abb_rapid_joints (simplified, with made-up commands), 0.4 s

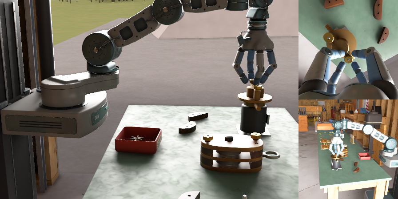R joints -53 58 53 37 -28 90 -77, 668 132 168, 0 0 -100, -20 98 0, 35, tips 0 -27 157, 27 0 157, 0 27 157, -26 0 157. Torso joints 569. Base. Camera 549 -1211 449, -16 95 -26, 99 17 0
MoveAbsJ [-53.4,57.5,52.6,36.9,-28.2,90.5,-77.3], v10, fine, tool0;
g_MoveTo 35.0;
Set_thumb [0.0,-26.8,157.4];
Set_index [26.9,0.0,157.0];
Set_middle [0.0,27.1,157.1];
Set_ring [-26.4,0.0,157.0];
Set_torso [568.8];
Set_base [0.0,0.0,0.0];

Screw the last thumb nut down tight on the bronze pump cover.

MoveAbsJ [-44.1,49.4,51.9,38.3,-53.9,89.7,-106.7], v100, fine, tool0;
Set_thumb [0.0,-26.5,156.9];
Set_index [26.6,0.0,157.1];
Set_middle [0.0,27.2,157.1];
